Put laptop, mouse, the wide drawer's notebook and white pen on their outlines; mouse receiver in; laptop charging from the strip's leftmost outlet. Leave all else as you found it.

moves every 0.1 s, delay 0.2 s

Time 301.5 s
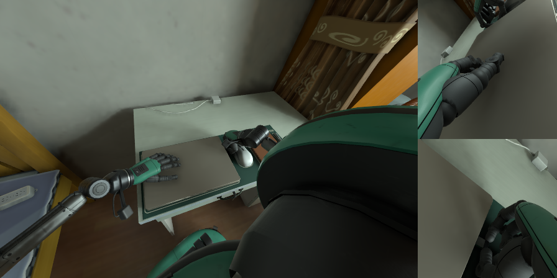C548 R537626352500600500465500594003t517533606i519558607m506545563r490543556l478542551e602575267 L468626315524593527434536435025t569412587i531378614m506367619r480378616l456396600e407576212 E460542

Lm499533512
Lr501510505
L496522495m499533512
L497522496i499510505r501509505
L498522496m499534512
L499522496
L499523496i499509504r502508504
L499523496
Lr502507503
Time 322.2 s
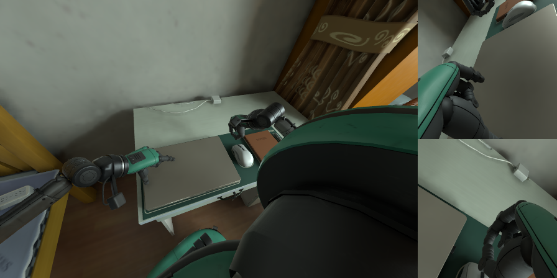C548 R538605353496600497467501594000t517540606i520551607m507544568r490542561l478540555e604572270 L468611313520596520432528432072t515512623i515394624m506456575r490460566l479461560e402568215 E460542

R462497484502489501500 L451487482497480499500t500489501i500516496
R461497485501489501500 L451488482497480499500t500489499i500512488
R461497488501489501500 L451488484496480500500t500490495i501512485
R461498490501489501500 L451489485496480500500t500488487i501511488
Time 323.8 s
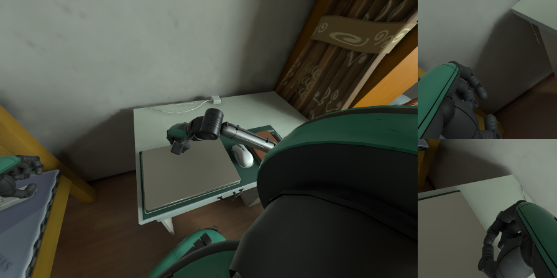C548 R478602328492600502419492559000t517540606i520551607m507544568r490542561l478540555e584578303 L386597293503599514533512406012t517473606i517435608m506457574r490460566l479461559e392550178 E460542

R463497484501489502500 L448493491497481500500t500496499i501503499m500499500r500500499l501500500
R463497483501489502500 L449493491497481500500t500503501i499495502m500500501l500500501
R463498483501489501500 L449493491496480500500t500508504r500500502
R463498484501489501500 L449493491496480500500r500500501l500500501
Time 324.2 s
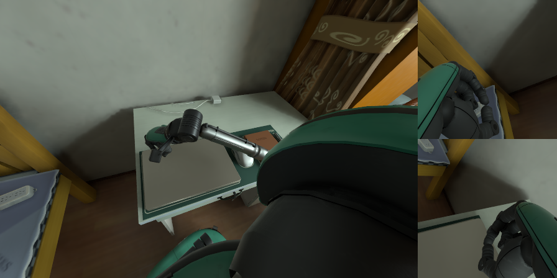C548 R463601321490599502411490545000t517540606i520551607m507544568r490542561l478540555e570584306 L365594289501599510557508418003t518466604i519441606m506456574r490460565l479461559e391549180 E460542

R463497484501489502500 L448493491496480500500
R463497484501490502500 L449493492497481500500
R463497484502490501500 L449493492497481500500
R463497484502489501500 L448493491497480500500e497494526
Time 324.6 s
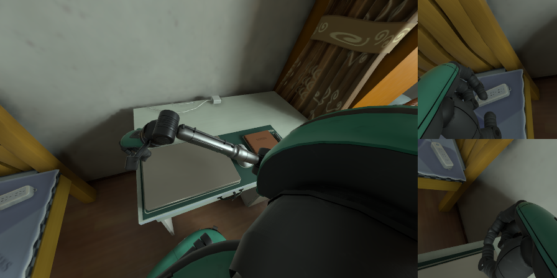C548 R446600313488599502405488529000t517540606i520551607m507544568r490542561l478540555e555587308 L341591285500600505580503440009t518471607i518436607m506457575r490460566l479461560e390549187 E460542

R463497484501489502500 L448493491496480501500
R466498486501490502500 L451493492496482501500
R479499491501494501500 L470496496498488501500
R492499496 L489498499
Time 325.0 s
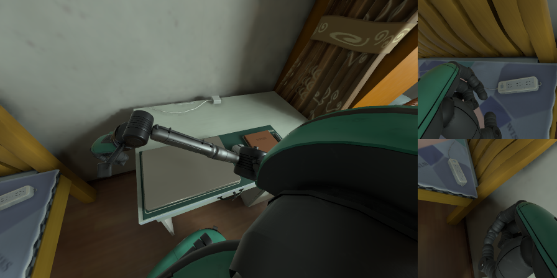C548 R432599308487599502402486515000t517540606i520551607m507544568r490542561l478540555e541587308 L322589281501600501592500461009t518471607i518436607m506457575r490460566l479461560e390547199 E460542

L499499500
hold
hold
hold
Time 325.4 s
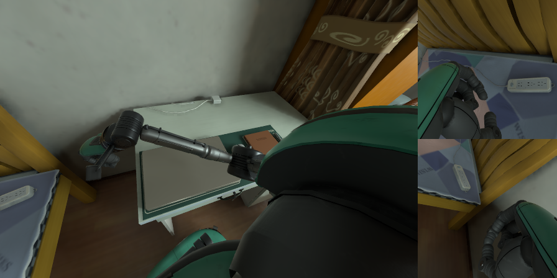C548 R430599307486599502402486513000t517540606i520551607m507544568r490542561l478540555e538587308 L319589281500600500594500465009t518471607i518436607m506457575r490460566l479461560e390546201 E460542

Rt502500500i500503503m500500501
Rt519509502i498522512m499499518r500498505l501500501
Rt538521499i502561511m497520548r499503535l501497513
Rt544534489i510582490m497571554r493541559l494515542
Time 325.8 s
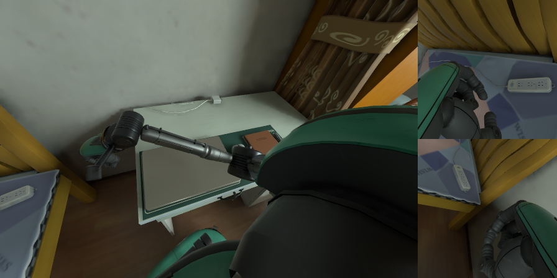C548 R430599307486599502402486514000t522541607i519557612m507543572r490541561l478540555e539587308 L319589281500600500594500465009t518471607i518436607m506457575r490460566l479461560e390546201 E460542

R500500500500499500500t534538478i515568475m500610514r487595538l479557544
Rt514531478i511532479m502593481r488599502l472582515
Rt505515488i507510489l476565489
Rt499507497i503505493m501513486l491530482
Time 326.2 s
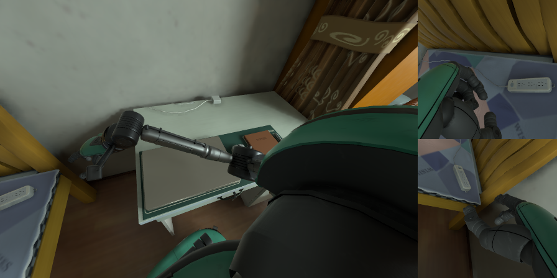C548 R430599307486599502402486513047t570581590i531641600m505644612r479623615l460590605e539587308 L319589281500600500594500465009t518471607i518436607m506457575r490460566l479461560e390546201 E460542

Rt499502500r500509490l498509490
Rt498501501r500506493l500506493
Rt499501500i500501499 B500499498
Rl500502498 B501495490
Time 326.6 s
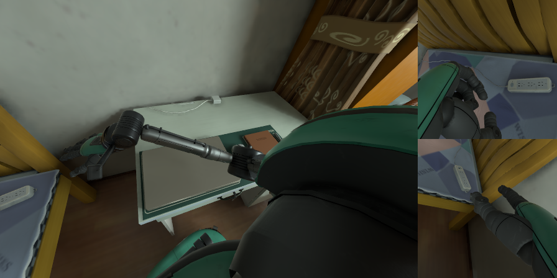C548 R430599307486599502402486513049t568587587i534646593m506657597r477647595l451622584e539587308 L319589281500600500594500465009t518471607i518436607m506457575r490460566l479461560e390546201 E460542

B502489479
B502482467
L503498503499500500500 B502476456
B503471446
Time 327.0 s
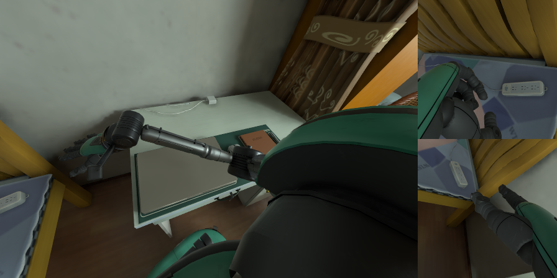C548 R430599307487599502402486513049t568588587i534646593m506657597r477648593l451624582e539587309 L319589281500600501594500465009t518471607i518436607m506457575r490460566l479461560e390546202 E460542

B503467438
L500500500 B503463431
B503460425
B504457421
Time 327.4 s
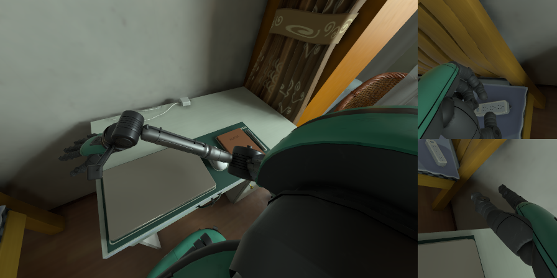C548 R430599307486599502402486513049t568588587i534646593m506657597r477648593l451624582e539587309 L319589281500600500594500465009t518471607i518436607m506457575r490460566l479461560e390546201 E460542

B504456418
B503456417
B503456418
L501498498 B503457421
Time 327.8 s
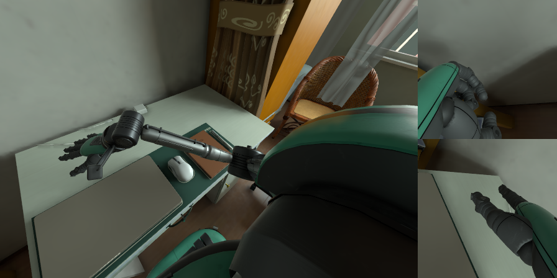C548 R430599307486599502402486513049t568588587i534646593m506657597r477648593l451624582e539586308 L319589281500600500594500465009t518471607i518436607m506457575r490460566l479461560e390546201 E460542

B503460425
B503463430
B503467438
B503471446
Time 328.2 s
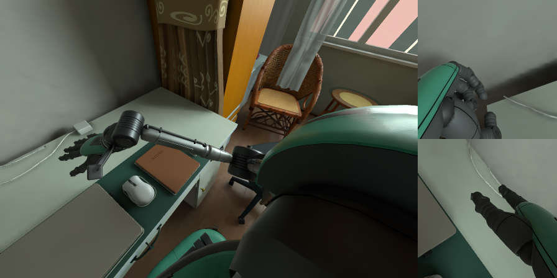C548 R430599307486599502402486513049t568588587i534646593m506657597r477648593l451624582e539586308 L319589281500600499594500465009t518471607i518436607m506457575r490460566l479461560e389546201 E460542

B503477456
B502482466
B502488478
B501494490
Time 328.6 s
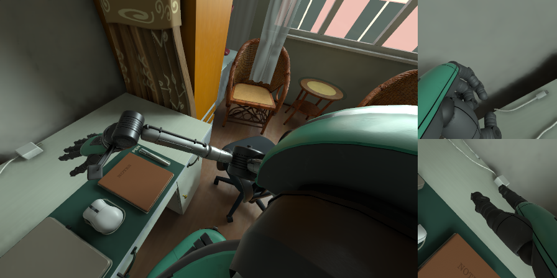C548 R430599307486599502402486513049t568588587i534646593m506657597r477648593l451624582e538587308 L319588281500600499594500465009t518471607i518436607m506457575r490460566l479461560e389546201 E460542

hold
hold
hold
hold
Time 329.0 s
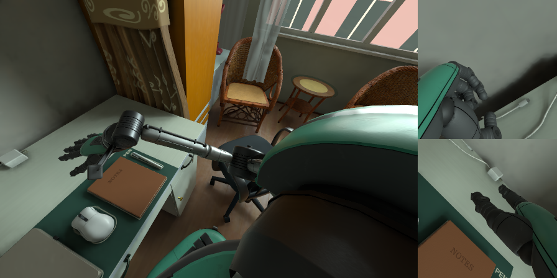C548 R430599307486599502402486513049t568588587i534646593m506657598r477648593l451624582e539587309 L319589281500600500594500465009t518471607i518436607m506457575r490460566l479461560e390546201 E460542

hold
R500502500 L500502500
R500509499e499510499 L500509500e501518503
R500518499e498521500 L500519500e502536505
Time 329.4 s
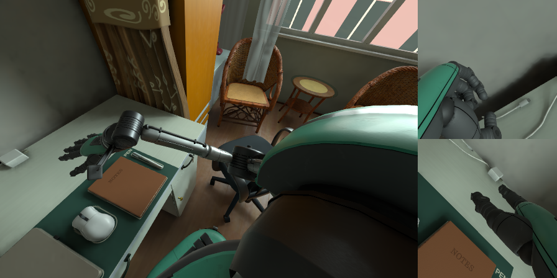C548 R430599307486599502402486513049t568588587i534646593m506657597r477648593l451624582e539587308 L319589281500600500594500465009t518471607i518436607m506457575r490460566l479461560e390546201 E460542

R500526500499500499500e498529500 L500529501499500499500e502547506
R499527502e498530500 L499529501e501545505
R500524501e498529501 L500525501e501541504
R500520499e497528502 L501519500e500540503
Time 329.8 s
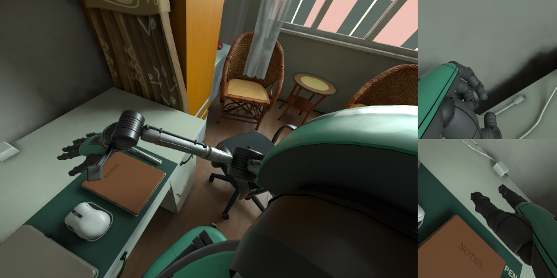C550 R433600304487599501402487513049t568588587i534646593m506657597r477648593l451624582e541588305 L322591279501600499594499465009t518471607i518436607m506457575r490460566l479461560e393554201 E460542

R500514499e495527504 L501512499e500538504
R500506499501500501500e494521504 L501504499501500501500e500531505
R500499500 L500498500e501516504
hold
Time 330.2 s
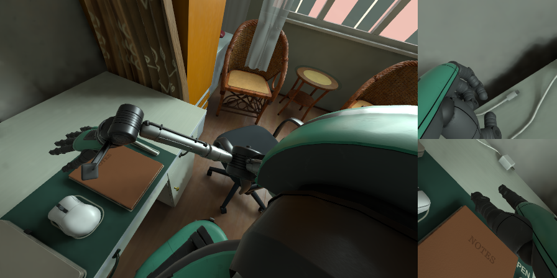C552 R436596301487599502402487514049t568588587i534646593m506657598r477648593l451624582e543588302 L325586276500600499593500464010t518471607i518436607m506457575r490460566l479461560e396558199 E460542

hold
hold
hold
E510499
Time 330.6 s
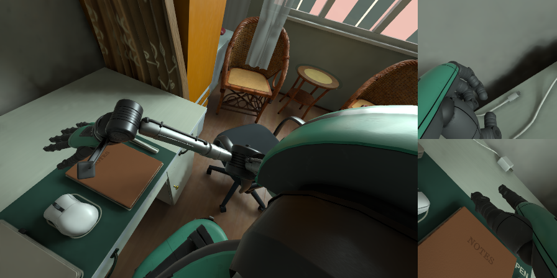C552 R436595301486599502402486514049t568588587i534646593m506657598r477648593l451624582e542588303 L325584276500600500594500465009t518471607i518436607m506457575r490460566l479461560e396559200 E460542

E531497
E562495
E595492
E624490
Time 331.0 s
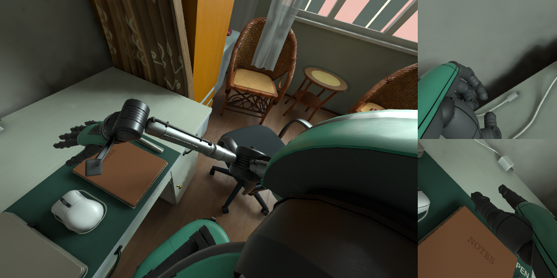C552 R443595306486599504404486523049t568588587i534646593m506657598r477648593l451624582e549588298 L330585293500600500590500456009t518471607i518436607m506457575r490460566l479461560e393559210 E466542

E646487
E658486
E660486
E651487
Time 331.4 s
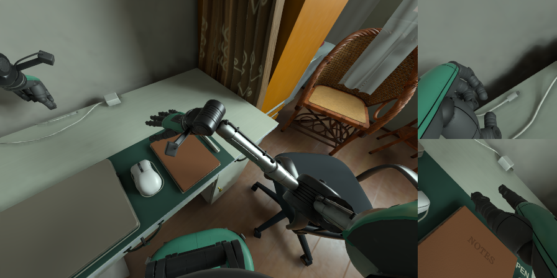C552 R492595325490599510430486570049t568588587i534646593m506657598r477648593l451624582e578588263 L388585372500600500554500416009t518471607i518436607m506457575r490460566l479461560e399559268 E498539

E633489
E606491
E571494
hold
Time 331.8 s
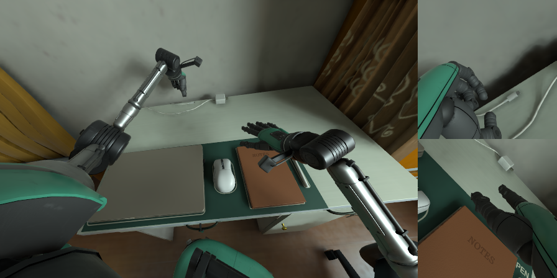C547 R545597314497599514479486597049t568588587i534646593m506657598r477648593l451624582e584590215 L483587410500600500499500400009t518471607i518436607m506457575r490460566l479461560e437561317 E532536

hold
hold
hold
hold
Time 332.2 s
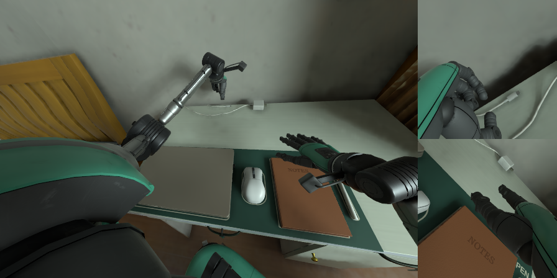C545 R556598308499599514492486599049t568588587i534646593m506657598r477648593l451624582e581590204 L507587411500600500486500401009t518471607i518436607m506457575r490460566l479461560e449561325 E539535

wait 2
L504511507500499500500
L509522514
L512529517499498500500
L511528516
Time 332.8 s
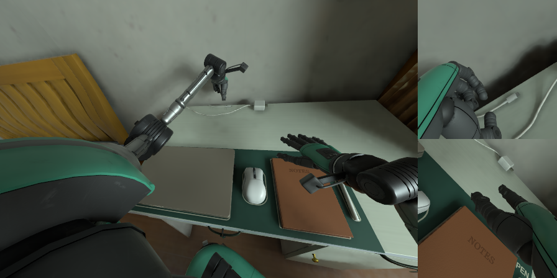C545 R556598308499599514492486599049t568588587i534646593m506657598r477648593l451624582e581590204 L510593414500600500487500401010t518471607i518436607m506457575r490460566l479461560e452561325 E539535

L508525511
L504522506501499500500
L501519502
L500518500
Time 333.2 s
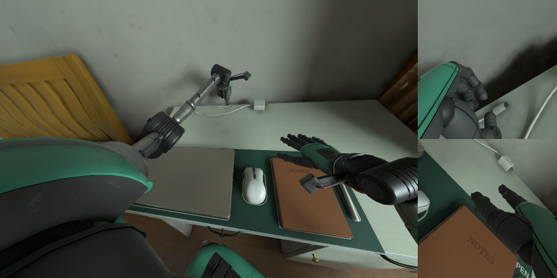C545 R556598308499599514492486599049t568588587i534646593m506657598r477648593l451624582e581590204 L512602418500600499489499401010t518471607i518436607m506457575r490460566l479461560e460561325 E539535

L500511500
L500505500
hold
hold
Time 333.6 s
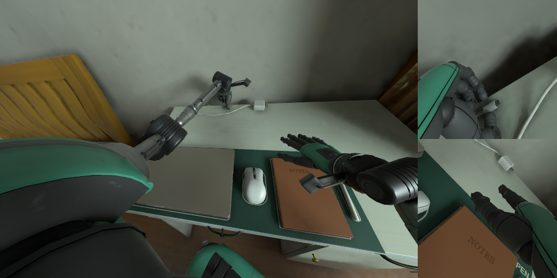C545 R556598308499599514492486599049t568588587i534646593m506657598r477648593l451624582e581590204 L513608418500600500489499401010t518471607i518436607m506457575r490460566l479461560e461562324 E539535

L499499499
L499500498
L499500499
hold
hold
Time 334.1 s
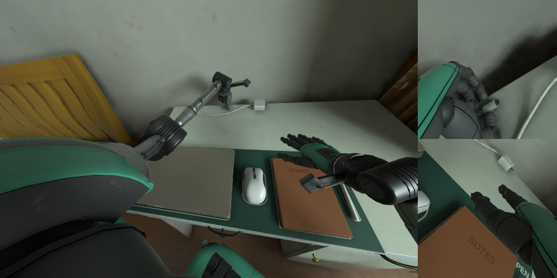C545 R556598308499599514492486599049t568588587i534646593m506657598r477648593l451624582e581590204 L512608418500600500489500401010t518471607i518436607m506457575r490460566l479461560e460563324 E539535

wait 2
L500501500
L500503500
L500504499
L500504499
L500499500
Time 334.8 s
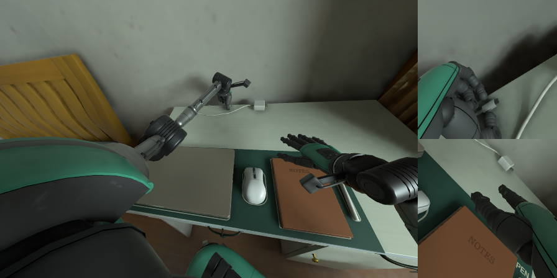C545 R556598308499599514492486599049t568588587i534646593m506657598r477648593l451624582e581590204 L512608418500600500489500401009t518471607i518436607m506457575r490460566l479461560e460563324 E539535

L499499500i500499501
hold
hold
hold
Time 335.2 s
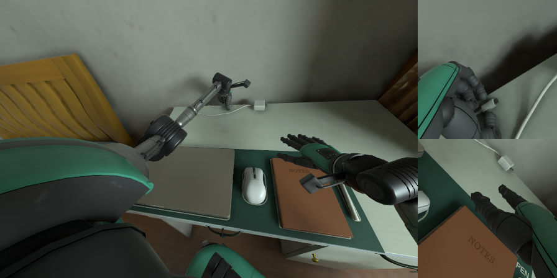C545 R556598308499599514492486599049t568588587i534646593m506657598r477648593l451624582e581590204 L512608418500600500489500401010t518471607i518436607m506457575r490460566l479461560e460563324 E539535

L500500500
Lt500496500i500503500
Lt499495500i500505500
hold
Lt500497500i501505500
Li500505500
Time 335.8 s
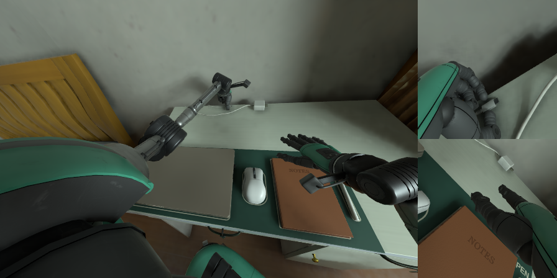C545 R556598308499599514492486599049t568588587i534646593m506657598r477648593l451624582e581590204 L512608418500600500489500401004t517467607i518438608m506457574r490460566l479461560e460563324 E539535

Li500505500
Lt500498500i500505500
Lt500501499i500501499
L500501499t500498498i500502498m500500498r500500498l500500498
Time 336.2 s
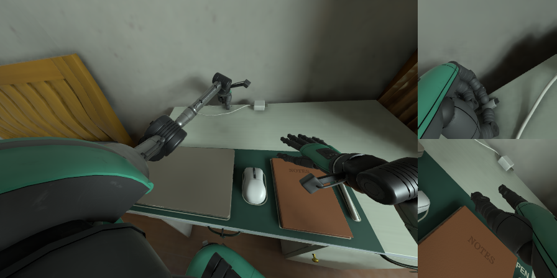C545 R556598308499599514492486599049t568588587i534646593m506657598r477648593l451624582e581590204 L512608418500600500489500401000t518465607i518443608m506457574r490460566l479461560e460563324 E539535

Lm500500497r500500497l501500497
L499501500t501496498i501504498m500500497
Li501504499m500500497r500500497l501499497
Lm500500497r500500497
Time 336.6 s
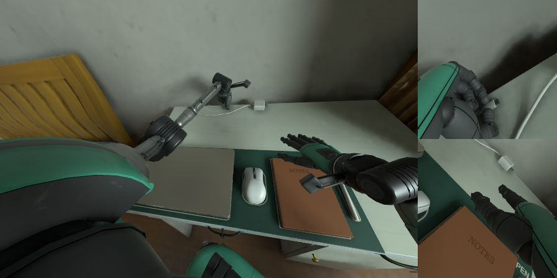C545 R556598308499599514492486599049t568588587i534646593m506657598r477648593l451624582e581590204 L512608418500600500489500401000t517465606i519443607m506457572r490460564l479461557e460563324 E539535

L500501500t500497499m500500497l500500498
Lm500500497r500500497l500500498
hold
Lm500500497r500499498l500499498
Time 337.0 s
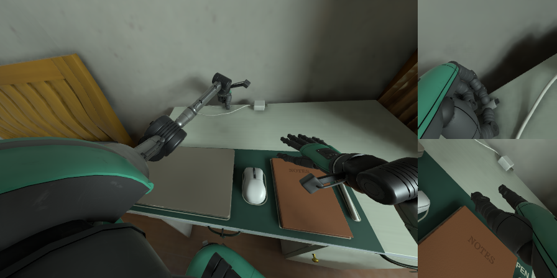C545 R556598308499599514492486599049t568588587i534646593m506657598r477648593l451624582e581590204 L512608418500600500489500401000t518465606i519444608m506457569r490460561l479460555e460563324 E539535

hold
hold
Lt500495498i500505498m500499499r499499499
Lt501490495i501509495m500499500
Lt501488493i502511493m500499500
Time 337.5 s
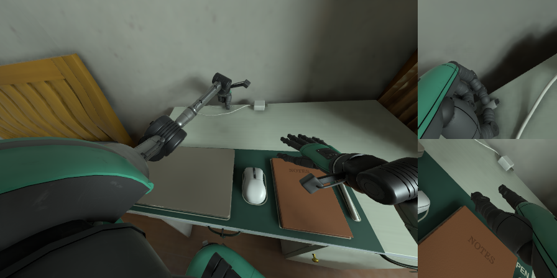C545 R556598308499599514492486599049t568588587i534646593m506657598r477648593l451624582e581590204 L512608418500600500489500401000t518465606i519444608m506456565r490459558l479459553e460563324 E539535

Lt502486493i503512493r500499499
L500500500i503513493m500500499
L500497500i503513492l500499499
L499495500t501487493i503514491r500499499
